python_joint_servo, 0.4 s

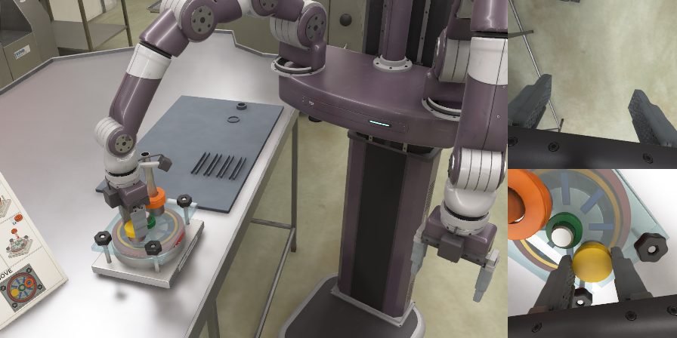R joints 14 54 27 61 0 38 0, 534 -301 921, 0 0 -100, 24 97 0, 45. L joints 21 26 27 108 0 19 -21, 377 312 993, 0 0 -100, 0 100 0, 94. Torso joints 830. Base. Camera 1035 423 1630, -65 -51 -56, -60 80 -3
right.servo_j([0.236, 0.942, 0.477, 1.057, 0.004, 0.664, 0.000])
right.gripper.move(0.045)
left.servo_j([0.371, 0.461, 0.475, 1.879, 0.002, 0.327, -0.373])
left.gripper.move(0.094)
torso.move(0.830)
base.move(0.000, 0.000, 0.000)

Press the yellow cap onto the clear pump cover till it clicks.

right.servo_j([0.237, 0.943, 0.475, 1.055, 0.004, 0.667, -0.001])
right.gripper.move(0.056)
left.servo_j([0.371, 0.460, 0.476, 1.880, 0.002, 0.327, -0.372])
